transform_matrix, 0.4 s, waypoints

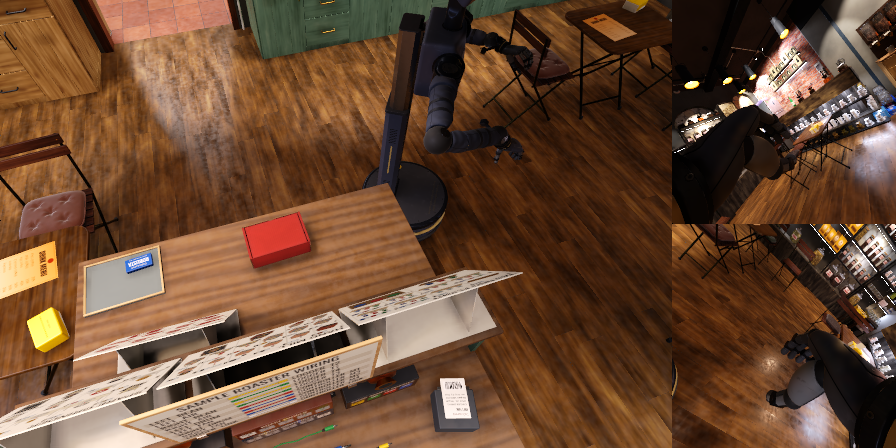R 385 -272 138, 7 5 -100, 76 64 8, 63, tips 15 8 125, 21 86 125, 4 86 126, -13 86 122, -27 88 109. L 428 269 213, 63 -44 -64, -52 37 -77, 27, tips 15 -26 124, 21 -68 125, 4 -68 126, -13 -68 121, -27 -70 109. Base. Camera 22 -1610 1382, -16 54 -82, 96 27 -1
right matrix: -0.643 0.763 0.066 0.385 0.766 0.641 0.054 -0.272 -0.001 0.085 -0.996 0.138; gripper: 0.063; thumb: 0.015 0.008 0.125; index: 0.021 0.086 0.125; middle: 0.004 0.086 0.126; ring: -0.013 0.086 0.122; little: -0.027 0.088 0.109
left matrix: -0.579 -0.522 0.627 0.428 -0.816 0.372 -0.443 0.269 -0.002 -0.767 -0.641 0.213; gripper: 0.027; thumb: 0.015 -0.026 0.124; index: 0.021 -0.068 0.125; middle: 0.004 -0.068 0.126; ring: -0.013 -0.068 0.121; little: -0.027 -0.070 0.109
base: 0.000 0.000 0.000

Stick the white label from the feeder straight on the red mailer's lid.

right matrix: -0.633 0.771 0.065 0.386 0.774 0.631 0.058 -0.274 0.004 0.087 -0.996 0.137; middle: 0.004 0.086 0.125; ring: -0.012 0.087 0.122
left matrix: -0.578 -0.523 0.626 0.428 -0.816 0.373 -0.442 0.269 -0.003 -0.766 -0.642 0.212; gripper: 0.026
base: 0.098 -0.011 -0.234
